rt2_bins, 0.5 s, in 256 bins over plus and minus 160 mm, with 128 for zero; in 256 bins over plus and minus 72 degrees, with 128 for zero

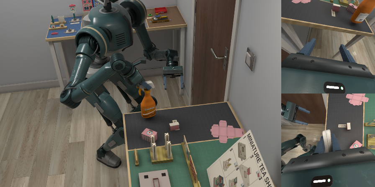R 408 -294 203, 40 46 -79, 75 -66 0, 22. L 435 -43 38, 40 -77 -50, -88 -47 0, 80. Base. Camera 1005 -1358 1060, -41 69 -59, 88 47 -6

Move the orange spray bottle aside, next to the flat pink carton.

0 138 136 130 128 128 128 214 128 128 128 128 128 128 70 128 128 128
